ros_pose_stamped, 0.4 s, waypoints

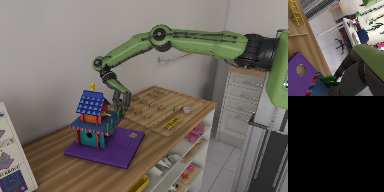R 338 -573 1023, 40 22 -89, -33 94 8, 5, tips 14 31 125, 16 60 126, 6 44 73, -10 40 65. Base. Camera 925 -20 1439, -74 -55 -39, -60 80 3
pose: {position: {x: 0.3379, y: -0.5734, z: 1.0228}, orientation: {x: -0.156, y: 0.960, z: 0.079, w: 0.220}}
gripper: {position: 0.0054}
thumb: {thumb_x: 0.0145, thumb_y: 0.0315, thumb_z: 0.1247}
index: {index_x: 0.0156, index_y: 0.0601, index_z: 0.1257}
middle: {middle_x: 0.0064, middle_y: 0.0435, middle_z: 0.0732}
ring: {ring_x: -0.0104, ring_y: 0.0401, ring_z: 0.0651}
base: {forward: 0.0000, left: 0.0000, turn_left: 0.000}

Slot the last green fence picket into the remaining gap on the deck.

pose: {position: {x: 0.3379, y: -0.5738, z: 1.0261}, orientation: {x: -0.156, y: 0.960, z: 0.079, w: 0.220}}
gripper: {position: 0.0080}
thumb: {thumb_x: 0.0146, thumb_y: 0.0300, thumb_z: 0.1247}
index: {index_x: 0.0153, index_y: 0.0634, index_z: 0.1259}
middle: {middle_x: 0.0063, middle_y: 0.0435, middle_z: 0.0736}
ring: {ring_x: -0.0104, ring_y: 0.0401, ring_z: 0.0656}
